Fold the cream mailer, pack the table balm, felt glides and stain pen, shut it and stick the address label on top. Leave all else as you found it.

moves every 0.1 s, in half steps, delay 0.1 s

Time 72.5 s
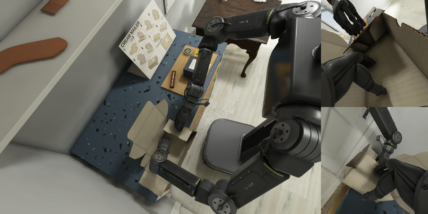C565 R500717324490598485446482418069t513500604i517581605m503582604r489579602l478577591e544649413 L474735295493600503471501404071t512502604i518419605m503419605r490419602l477419589e530670241

R504462508i501498501e495474515 Lt501495501i499501500
Rm500499500e497482509 Lm500503501
R502492501m500501500 Li499502500
R501508498m500502500
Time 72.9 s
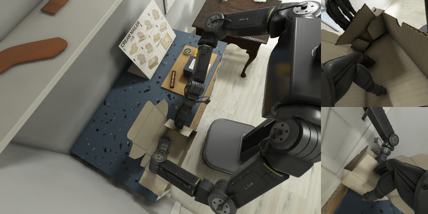C565 R500711326490598486446482418065t513500604i518578606m503577605r489579602l477578591e543646416 L474735295493600503471501404071t513503604i518419605m503419605r490419602l477419589e530670241

R499518497
R499526497i500501499 Lt501494501i499501501
R499526497
R499524497
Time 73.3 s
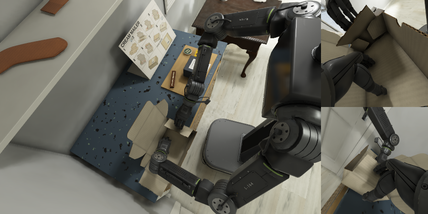C565 R500713325490598485446482418066t513500604i518579605m503579605r489579602l477578591e543647415 L474735295493600503471501404071t513503604i517419605m503419605r490419602l477419589e530670241

R500518500 Lm501503501
R500512500i500498501 Li500502500
Ri500498501
Lt501494501
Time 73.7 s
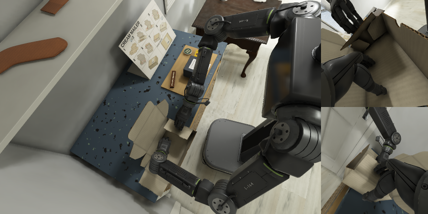C565 R500715325490598485446482418068t513500604i518580605m503580605r489579602l477578591e544648414 L474735295493600503471501404071t513502604i517419606m503419605r490419602l477419589e530670241

Ri500497501m500498501
hold
hold
Ri500497500
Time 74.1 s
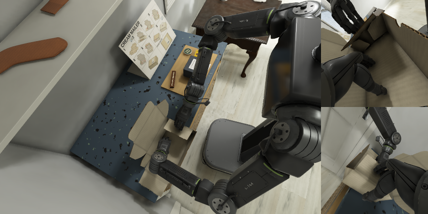C565 R500715325490598485446482418067t513500604i518579606m503580605r489579602l477578590e544649414 L474735295493600503471501404071t513502604i517419605m504419605r490419602l477419589e530670241

Ri500498500m500497500 L503512499t501496501i500499500m500500501r500498500l500497499
L505488498498498499500t501497501i500498500m500499501
Ri500501500 L508458494499496497500t501496501i500499500m500501501r500499500l500499500
L526424486502488494500
L546398474505478491500t499500500i500502500m500502500r500502500
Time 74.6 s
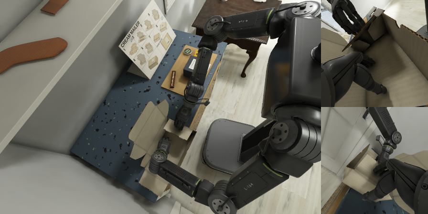C565 R499716325490598485446482418065t513500604i518577606m503578605r489579602l477579590e544649414 L475733295494600502472500404068t513499605i517418605m503419606r490417602l477417588e531669237

Ri499501499 L570396466508468488500t499495500i500504500m500500499l500501501
L587408459510462489500t499502499i500502500m500500499r500502500
Ri499501499m500501500 L604432459512458490500t500494500i500503500m500501499
L619456458511456493500t500504499i500499500m500501500
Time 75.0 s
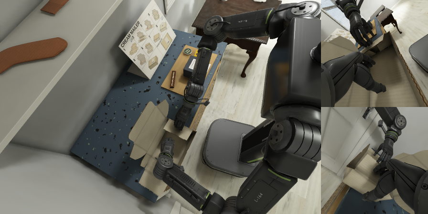C565 R500716325490598485446482418065t513500604i518578605m503577605r489579602l477579590e544649414 L485718290498600505489505401065t513498605i517421605m503420605r490419602l477419589e542660221

Ri500501500 L631474460510456495500
Rm500502501 L637488462510456497500m500499500
L634502471510460497500
L624520481509464499500t500501500
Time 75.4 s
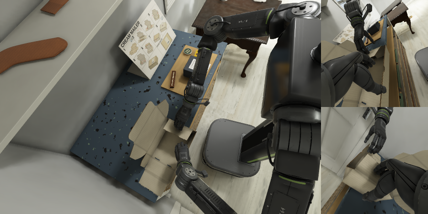C565 R500716325490598485446482418066t513500604i517579605m503577605r489579602l477579590e544649414 L504714283498599510513511401067t513500604i517420605m503421605r490419602l477419589e557643207

Rm500502500 L597546501506474500500
Rm500503500 L567568522
L524564534
L490548539
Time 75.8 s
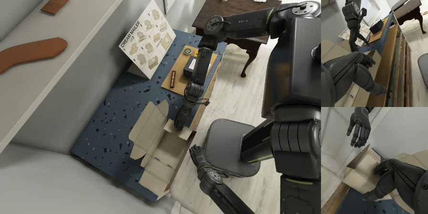C565 R500716325490598485446482418066t513500604i517579605m503578605r489579602l477579590e544649414 L517719283496599513526514404068t512501604i517420605m503420605r490419602l477419589e566643206

L471526534
Rm501502501 L466512528
L476506519l499501501
hold
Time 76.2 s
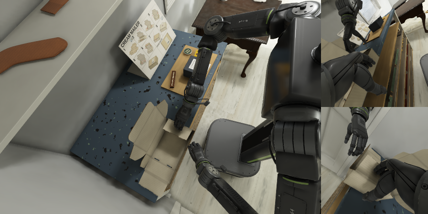C565 R500716325490598486446482418066t513500604i517579605m503577605r489579602l477579590e544648414 L514725288495599514527515405068t512501604i517420605m503420605r490419602l477417589e564653211

Rm501504500 Ll500503502
R502502501500500500500 L502504501l501504502
L508506496
R502502501m500505500 L515504493l502505502
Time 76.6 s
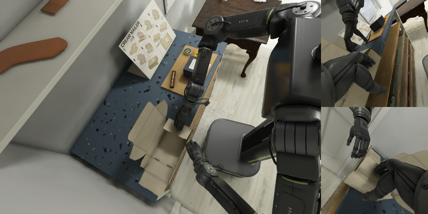C565 R500716325490598485446482418066t513500604i517579605m504578605r489579602l477579590e544649414 L513725289494599514527515405068t512501604i517420605m503420605r490419602l476417588e564654211

L521498488
L524488485t500501500
L519466483501498498500l502506503
Rm499504501 L502444484504496499500t500502500i500498500m500498500r500498500l501503501
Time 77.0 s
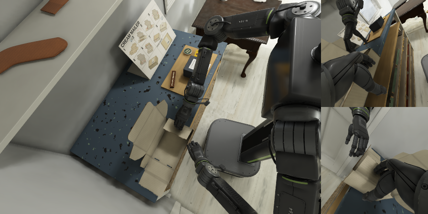C565 R500716325490598485446482418067t513500604i517579605m504580605r489579602l477579590e544649414 L515724288495599514527515405069t512501604i517420605m503420605r490419602l477420590e565650209

L466424488510490501500l500497499e488450479
Rm499501501 L428414493515486505500t500502500i500497500m500498500r500498500l499495498e481466487
L401410498519482507500t500502500i500497500m500498500r500498500l499494497
Rm499500500 L388406504521480507500t500502500m500498500r500498500l499496498
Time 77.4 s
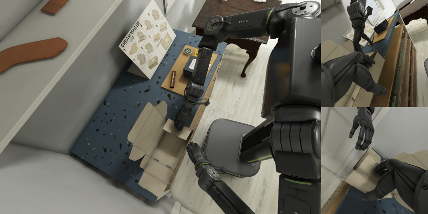C565 R500716325490598485446482418068t513500604i517579605m503581606r489579602l477579590e544649414 L511715286494598518530519407073t512503604i517418605m503418605r490418602l477420590e564644207

Rm500499500 L388404517519478507500t500502500i500498500m500497500r500497500l500497498
L392400527516478508500t500502500
Rm500499500 L401398545514478507500t500502500i500499500m500498500r500498500l500496498
Rm500499500 L409396557512478507500t500502500i500499500m500498500r500498500l499496498
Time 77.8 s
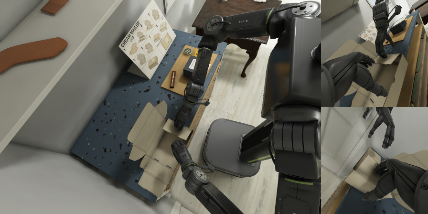C565 R500716325490598485446482418067t513500604i517579605m503581605r489579602l477579590e544649414 L492699288487595527541530414079t512506604i518415605m503415605r490414602l477418589e555643207

Rm500498500 L414394567510476508500i500499500e435526528
L417394572510476508500t500501500i500498500m500498500r500498500l499497498e436552543
L415394576510476508500e432570559
Rm499497500 L415396578510478508500t500501500e422574574
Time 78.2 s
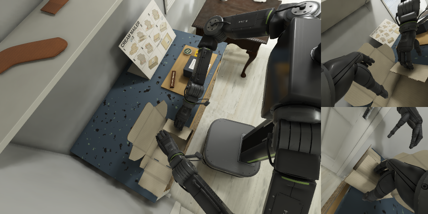C565 R500716325490598485446482418067t513500604i517579605m504581605r489579602l477579590e544649414 L478683298481594530550535421081t512508604i518414605m503413605r490412602l477415588e545648212

L406412579509480505500m500499500e411572589
L399434579507486505500e405562600
L397466574503490503500
Rm500497501 L406496566
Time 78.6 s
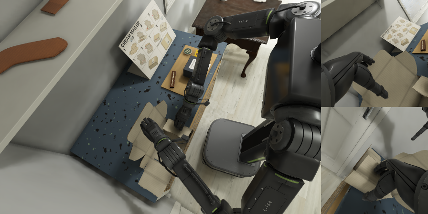C565 R500716325490598485446482418067t513500604i517579605m503579605r489579602l477579590e544649414 L463670310476592532556540428081t512509604i518414605m503412605r490412602l477416588e531658226

L434532548
Ri500499501 L466556528
L502558505
L530542487
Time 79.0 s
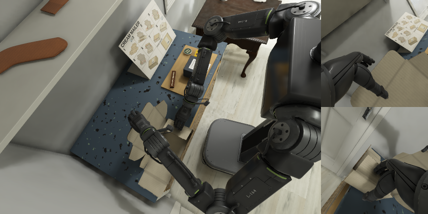C565 R499716325490598485446482418066t513500604i517579605m503579605r489579602l477579590e544649414 L452674317475592532557540429081t512509604i518414605m503412605r490412602l477416588e527662234

L550520473
L560502468
Rm501499500 L563494467i500498499
Ri501500499 L562492469
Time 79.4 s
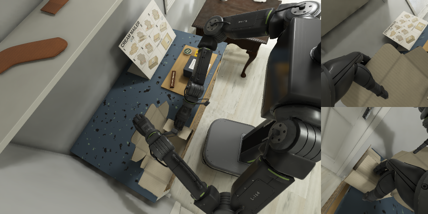C565 R500716325490598485446482418066t513500604i517579606m503578605r489579602l477579590e544649414 L459678313474591532557541429081t512509604i518413605m503412605r490412602l477416588e533661227

L560492470
L554494473
L547496476i500497499
L538496482i500496499
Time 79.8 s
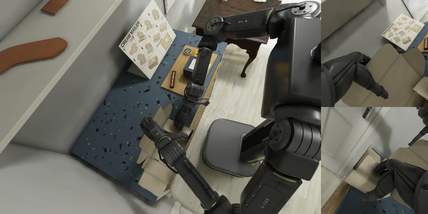C565 R500716325490598485446482418066t513500604i518579605m504578605r489579602l477579590e544649414 L467677308474591532557541429081t512509604i517415605m503412605r490412602l477416588e539657220

hold
Rm500500501 Li500499500
hold
hold
